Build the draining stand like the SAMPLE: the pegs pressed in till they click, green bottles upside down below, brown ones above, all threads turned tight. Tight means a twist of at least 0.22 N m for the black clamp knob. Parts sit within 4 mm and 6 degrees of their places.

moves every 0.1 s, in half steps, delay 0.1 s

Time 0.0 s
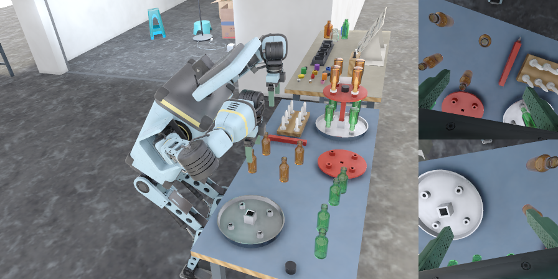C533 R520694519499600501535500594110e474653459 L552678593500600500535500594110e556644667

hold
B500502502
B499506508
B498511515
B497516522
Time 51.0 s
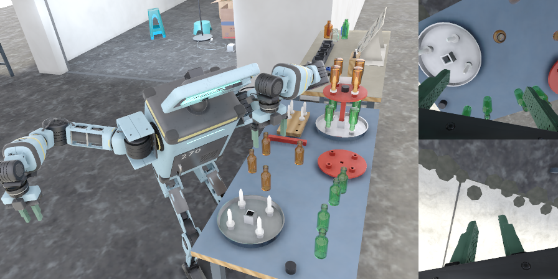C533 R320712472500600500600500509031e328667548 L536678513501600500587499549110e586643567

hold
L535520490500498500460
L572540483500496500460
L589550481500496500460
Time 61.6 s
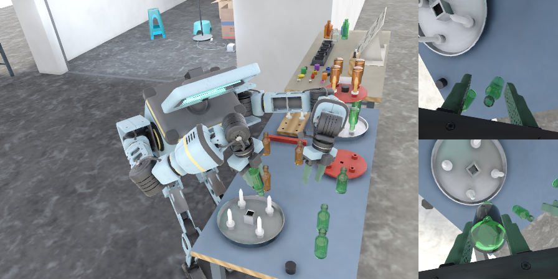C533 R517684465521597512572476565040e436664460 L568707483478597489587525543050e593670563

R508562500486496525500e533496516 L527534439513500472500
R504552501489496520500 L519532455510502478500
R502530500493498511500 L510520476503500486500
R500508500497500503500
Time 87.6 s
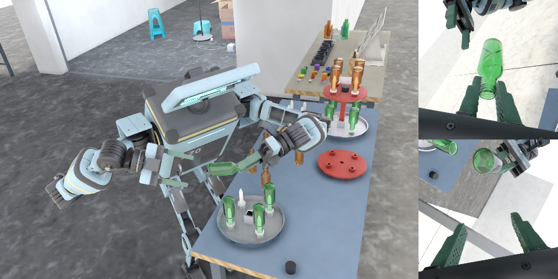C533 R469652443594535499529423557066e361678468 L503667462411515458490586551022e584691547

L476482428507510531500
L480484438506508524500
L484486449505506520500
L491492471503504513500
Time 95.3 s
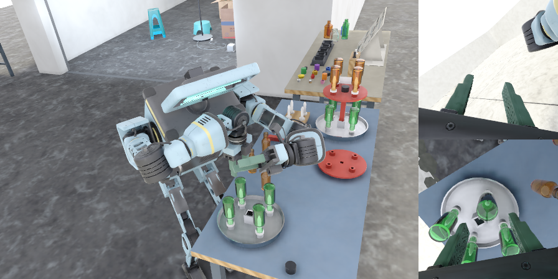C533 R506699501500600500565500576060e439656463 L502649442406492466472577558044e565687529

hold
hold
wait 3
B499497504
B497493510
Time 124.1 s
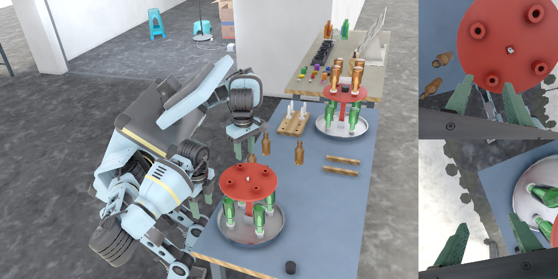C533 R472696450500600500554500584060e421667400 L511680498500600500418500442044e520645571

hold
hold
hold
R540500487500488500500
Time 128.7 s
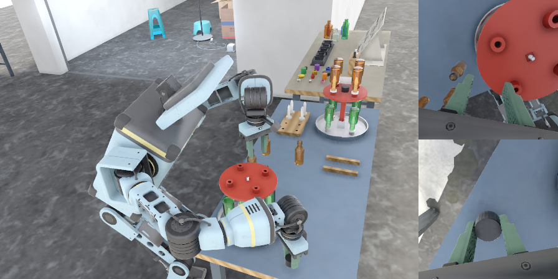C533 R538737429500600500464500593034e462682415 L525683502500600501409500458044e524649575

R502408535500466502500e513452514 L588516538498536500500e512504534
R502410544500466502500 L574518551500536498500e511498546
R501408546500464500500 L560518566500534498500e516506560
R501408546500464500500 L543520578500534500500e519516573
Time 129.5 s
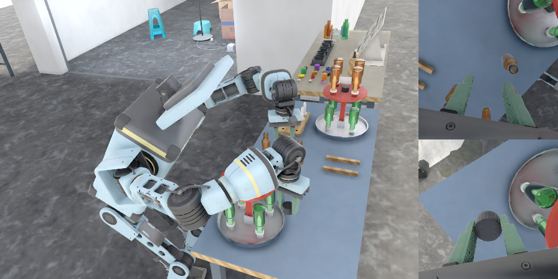C533 R539694448500600500420500560034e469659425 L549691532500600500401500513044e531656606

R474462572500466502500e496464516 L460514587500534500500
R464482580500464502500e495470511 L459514585500532500500
R455494582500464500500e495486503 L462514581500530500500
R442496576500466500500e491492496 L467510566502526500500
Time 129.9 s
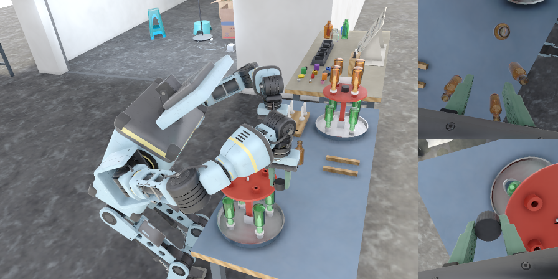C533 R534686462500600500408500539034e468653427 L542694549501600500406501535044e529659622

R432494568500466500500e489492493 L476508550501518502500
R430496559500466500500e488496491 L486504525501510502500
R437502548501468502500e490498491 L496500507
R452510536501474502500
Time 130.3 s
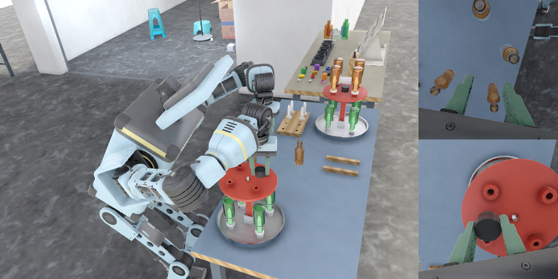C533 R520685477501600499401501514034e466651426 L536696560500600500413500549044e526662633

R468516521502480500500
R485512511 L500502500500500500500
R495504503500496500500
hold
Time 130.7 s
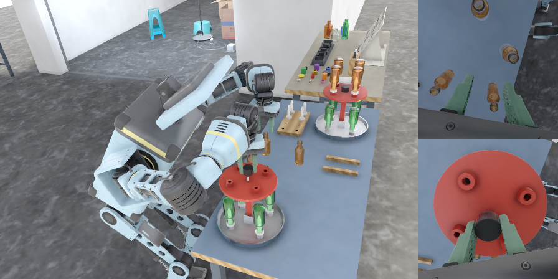C533 R512688483500600500400500499034e465652425 L536696560500600500413500549044e527662633

hold
R500512500
R498524500
R498524500
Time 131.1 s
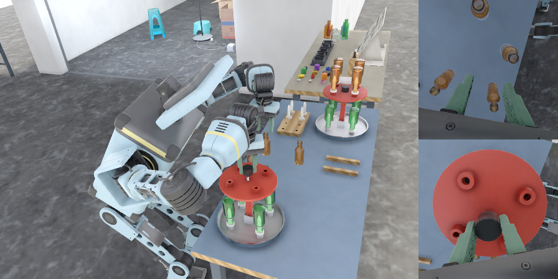C533 R512689483500600500400500498034e465653424 L536696560500600500413500549044e526662633

R500518500
R500516500
R500516500500508500500
R500510500500544500500
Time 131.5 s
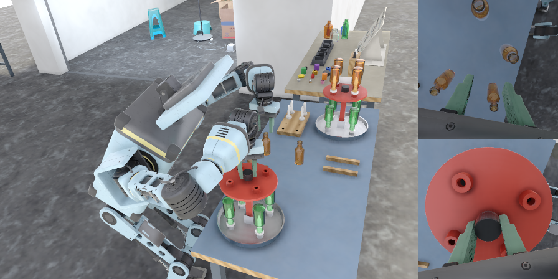C533 R511693483500600500400500498034e466655423 L536696560500600500413500549044e526662633

R502504500500582500500e493482502
R502504500502600500500
R502504499502602499500
R502504499502602499500e489480502
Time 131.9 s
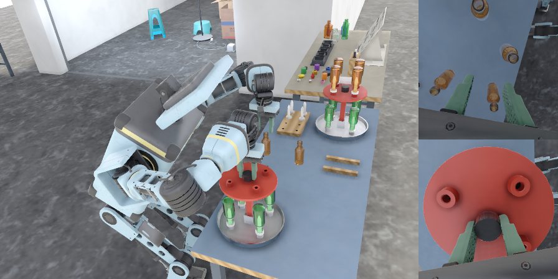C533 R511694483500600500412500547034e464653424 L536696560500600500413500549044e527662633

R502504500502604499500
R502504500500604498500e489478503
R502504500500604500500
R502504499502602499500
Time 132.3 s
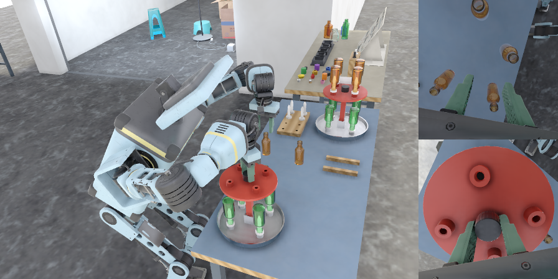C533 R512694483500600500480500598034e462647425 L536696560500600500413500549044e527662633

R500504498502602499500e496496499
R500504498502604499500
R502504500502602499500
R502504500502604499500e500504498
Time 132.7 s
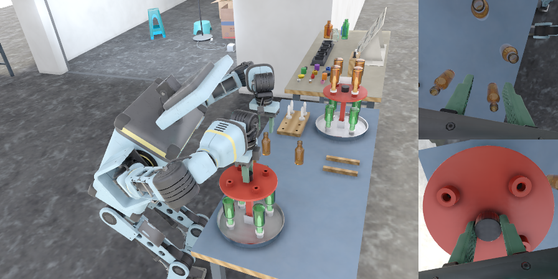C533 R511694482500600500545500589034e461646425 L536696560500600500413500549044e526662633

R502504500502604499500
R502504500502604499500e499508494
R502504500503604497500
R502504500501602496500
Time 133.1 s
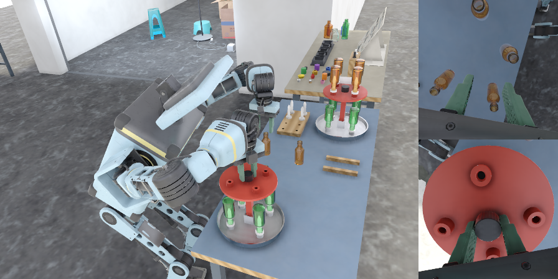C533 R511694482499600499595501531034e461646425 L536696560500600500413500549044e526662633

R502504500501588496510
R502504500500516498500
R502504499500436498500
R502500500500398498500e508524492
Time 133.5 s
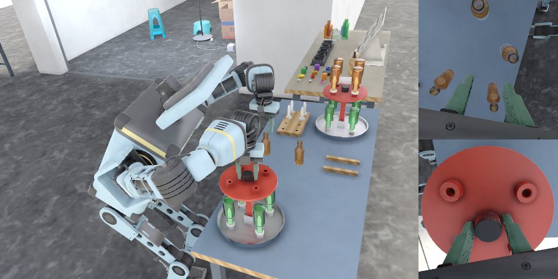C533 R511695482499600500598501483044e461645425 L536696560500600500413500549044e526662633

R500498500500392500500
R502500500500392500500e507518496
R502500500500392500500
R500500502498392500500
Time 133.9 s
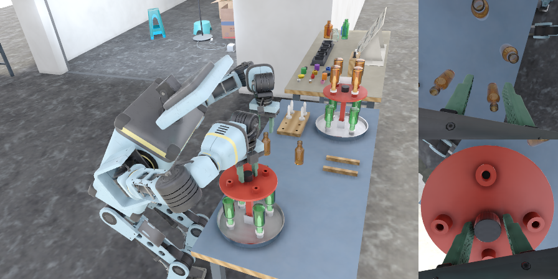C533 R512695482500600500581500558044e463650424 L536696560500600500413500549044e526662633

R500500500498392500500
R500500502498390501500e509518498
R500500500498390501500
R500500502500392502500
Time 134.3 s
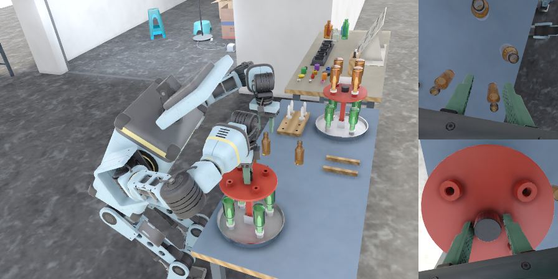C533 R512695483500600500512500599044e465654423 L536696560500600500413500549044e526662633

R500500502500392502500e508518500
R500500500500392500500
R500500500498390500500
R500500500498390500500e508514502
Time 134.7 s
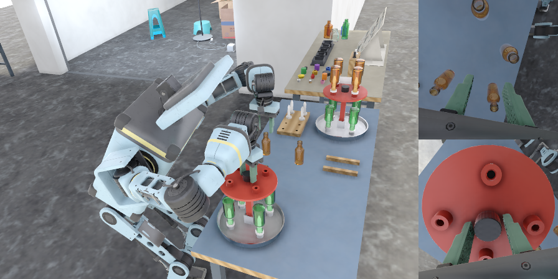C533 R512695483500600500435500576044e467659423 L536696560500600500413500549044e527662633

R500500502498392500500
R498498501500392500500
R498500500500390502500e508516502
R500500498498394501500e500500500
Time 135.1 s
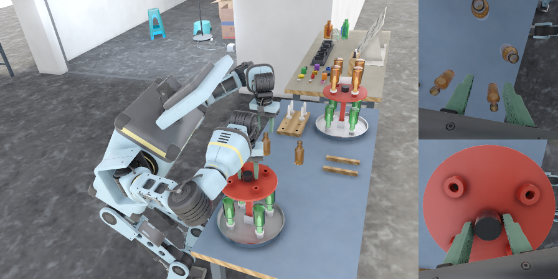C533 R511694483500600500400500504044e469663423 L536696560500600500413500549044e526662633

R500500500498396500500e496492499
R500500500500394500500
R500500498500392500500e504514499
R500500498498394500500e498496500
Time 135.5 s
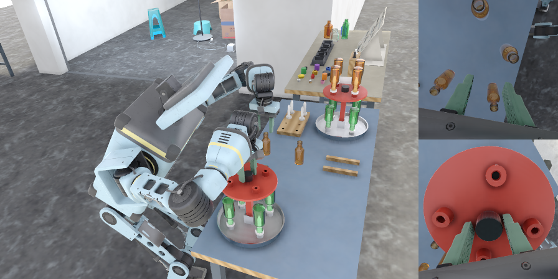C533 R511694483500600500436500423044e469665423 L536696560500600500413500549044e526662633

R500500500498394500500e496490499
R498500500500396502500
R500500500500394500500e506514501
R502500499500392500500
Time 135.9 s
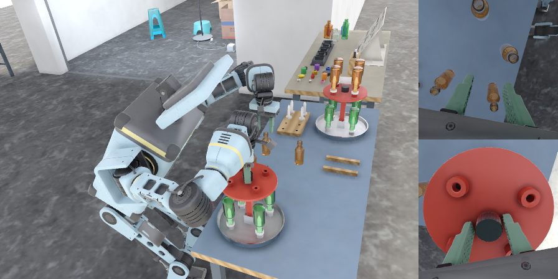C533 R511694483500600500501500400044e469664423 L536696560500600500413500549044e526662633

R500500500498394500500
R500500500498428500500
R500500500500470500500
hold
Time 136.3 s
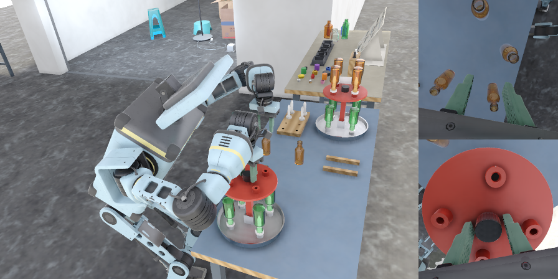C533 R512694483500600500566500425044e471668424 L536696560500600500413500549044e526662633

hold
R500500500500546500485e490474498
R500500500500592500500
R500498500500606500500e490476498
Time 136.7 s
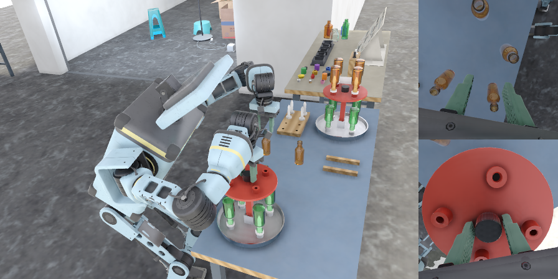C533 R511694483500600500557500418035e470666424 L537696560500600500413500549044e526662633

R500498500502608499500
R500498500502608499493e488478497
R500498500502608500504
R500498500502606499500
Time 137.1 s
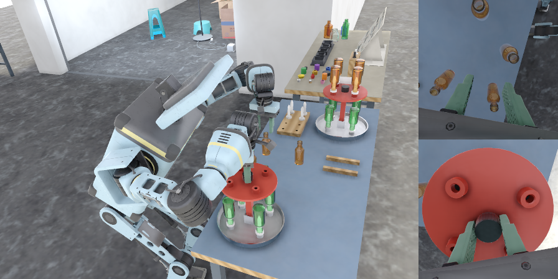C533 R511695482500600500480500402035e468661423 L536696560500600500413500549044e527662633

R500498500502608499500e490478500
R500498502502608499500
R500498502500608498500 L500500500
R500498502500608498500e490480500
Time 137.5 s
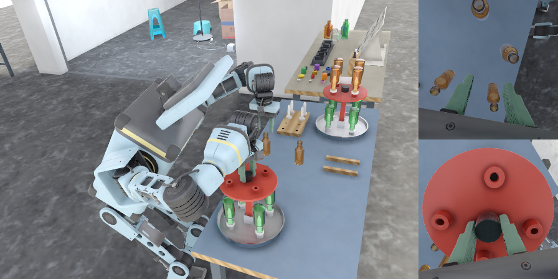C533 R511695482500600500415499447035e466657423 L536696560500600500413500549044e526662633

R500498500502606499500
R500500500500608498500e489478502
R500500500500608498500
R502498500500606498500e487476501
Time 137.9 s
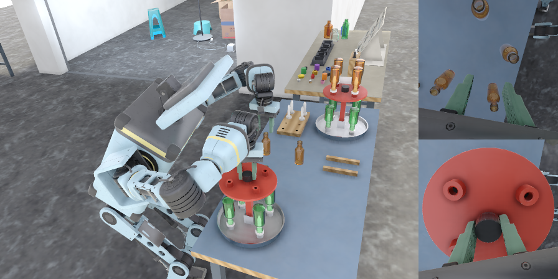C533 R511695482499600500404499527035e464653423 L536696560500600500413500549044e527662633

R502498500500608498500
R502498500500608498500
R500498500500606498500e486474505
R500498500499606498500
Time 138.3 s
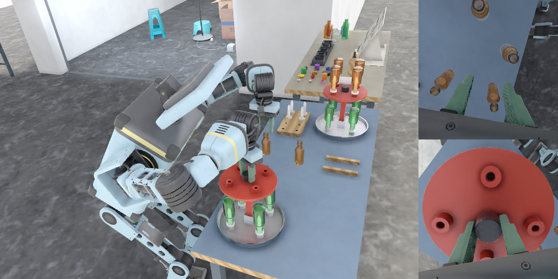C533 R511695483499600500454499589035e462649424 L536696560500600500413500549044e527662633

R500498502499606498500
R502498500500608498500e488474507
R502500500500608498500
R500500500500608498500e487472509
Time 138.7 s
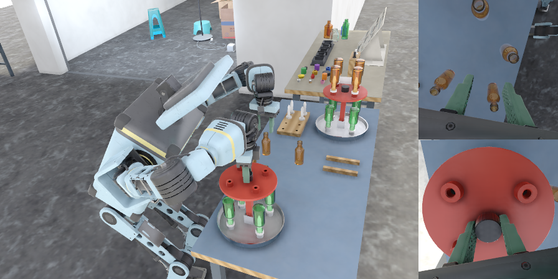C533 R511695483500600500533500595035e460643426 L537696560500600500413500549044e527662633

R500498500500606498500
R502498500500604498500e495488505
R502500500500604498500e502504500
R502498499500604498500
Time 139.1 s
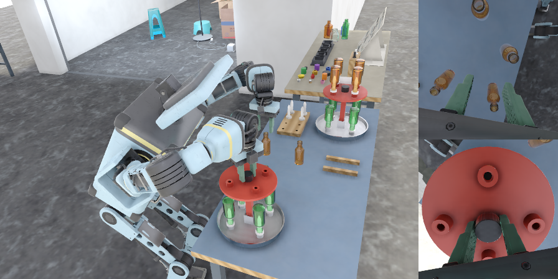C533 R511695483500600500591500542035e458638427 L536696560500600500413500549044e527662633

R500498498500596498510
R500498500500526498509e511524490
R500500500500440500500e524556477
R501504496498400500500
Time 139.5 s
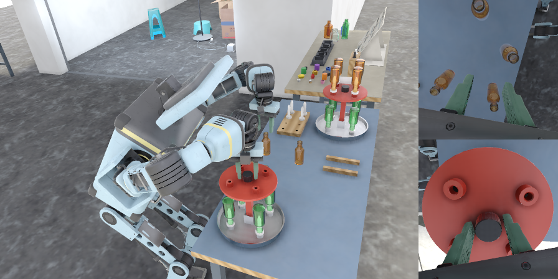C533 R511694483500600500599500489044e458640427 L536696560500600500413500549044e527662633

R500500500498392500500
R500500502498392500500
R500500500500392500500e509522496
R500500498500394502500
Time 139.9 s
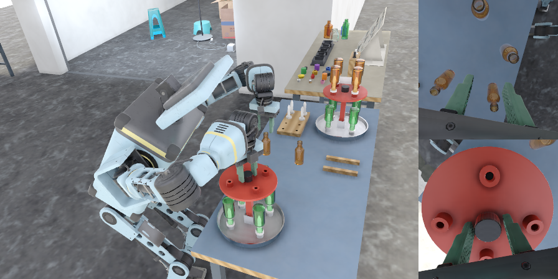C533 R511694483501600500578500563044e462649424 L536696560500600500413500549044e527662633

R500500500498396501500e506510499
R500502502498394501500
R500500502500392500500e506512499
R500500500500392500500
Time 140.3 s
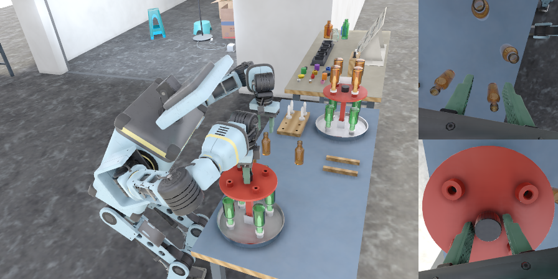C533 R511694483500600500509500600044e464652424 L536696560500600500413500549044e527662633

R500498498498392500500
R500502500498390501500e509520498
R500502500498392501500
R500500500500392500500
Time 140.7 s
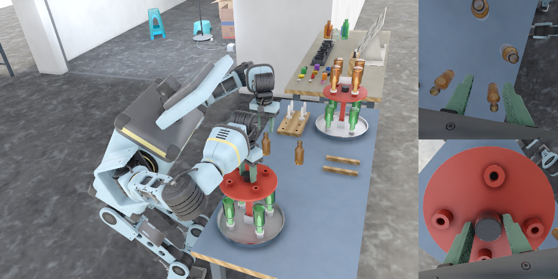C533 R511695483500600500432500573044e466656423 L536696560500600500413500549044e527662633

R500500500500390500500e506516499
R500500500498392500500
R500500500498392500500
R500500500498392501500
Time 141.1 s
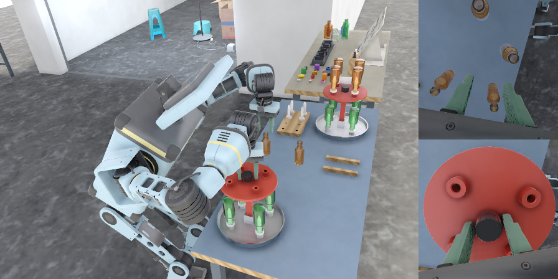C533 R511695483500600500400500500044e467661423 L536696560500600500413500549044e527662633

R500500500498392501500e508516502
R500500500500392500500e502504500
R500500500500396500500e496492499
R500500500498396500500
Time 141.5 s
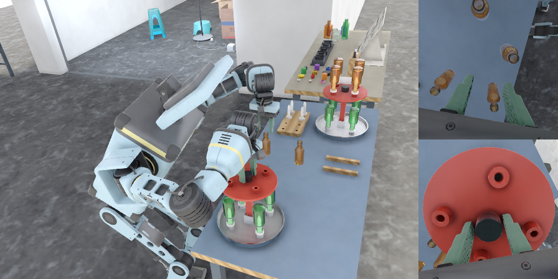C533 R511695483500600500432500427044e469664423 L537696560500600500413500549044e526662633

R500500500498392500500e504510501
R500500500500392502500e502504500
R500500500500396502500
R500500500500394500500e504510501
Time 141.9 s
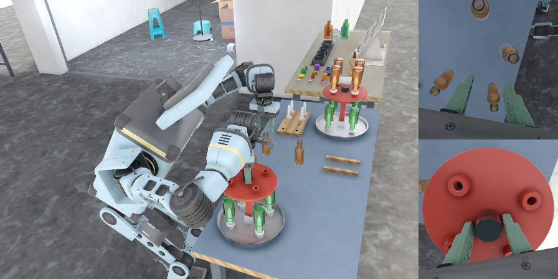C533 R511695483500600500505500400044e469664423 L537696560500600500413500549044e527662633

R500500500500394500500
R500500500498420500500
R500500500500464500500
R500500500500492500500
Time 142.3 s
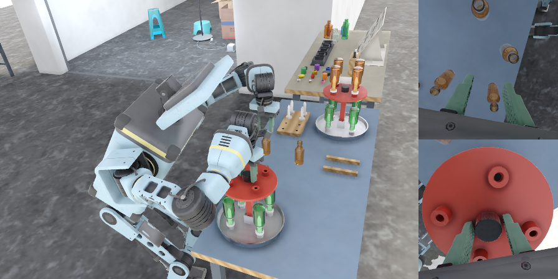C533 R511695483500600500570500429044e471667424 L537696560500600500413500549044e527662633

hold
R500500500500500500500
R500500500
R500500500500510500485e496490499
R500500500500550500500e489476495
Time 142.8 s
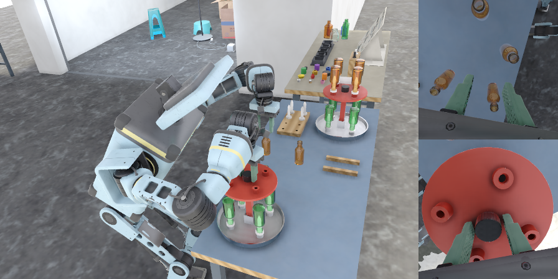C533 R511694483500600500573500432044e471668424 L537696560500600500413500549044e527662633

R500500500500590500500
R500500500502608499500e490478498
R500500500502610499500
R500500500500608500492
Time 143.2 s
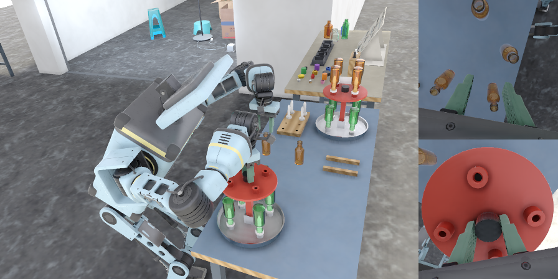C533 R511695483500600500524500403035e469663423 L536696560500600500413500549044e526662633

R500500502502608500500e492480500
R500500502502610499500
R500500502502608499500e492482500
R500500500502608499500
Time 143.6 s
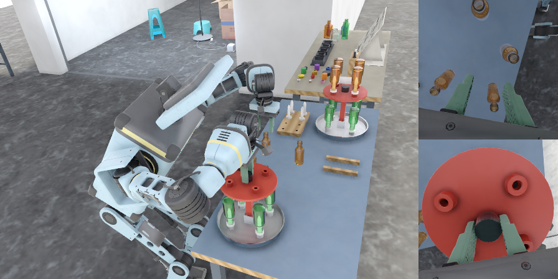C533 R511695482500600499445499416035e467659423 L536696560500600500413500549044e527662633

R500500500502608499500e488478499
R501500502502610499500
R501500502503610497500
R502500500501610496500e489478502
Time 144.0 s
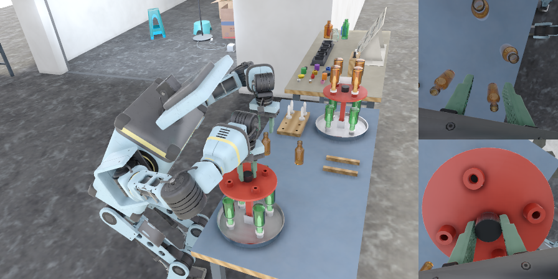C533 R511695483499600500401499483035e465654423 L536696560500600500413500549044e527662633

R502500500500610498500
R502500500500608498500e489476503
R502500500501608496500
R502500500501608496500e487476503
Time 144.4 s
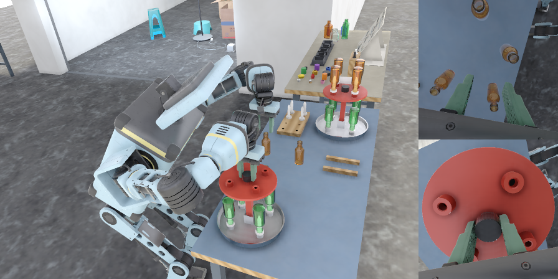C533 R511695483499600500421499561035e463650424 L536696560500600500413500549044e527662633

R500500500500608498500
R500500500500608498500e488476505
R502500500500608498500
R502500500500608498500e487472509
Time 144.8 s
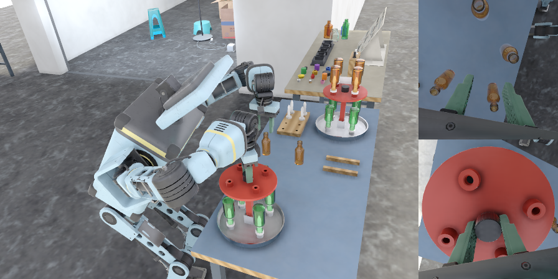C533 R511695483500600500492500600035e460645425 L536696560500600500413500549044e527662633

R502500500500610498500
R500500500500608498500
R500500500500610498500e487472511
R500500500500606498500
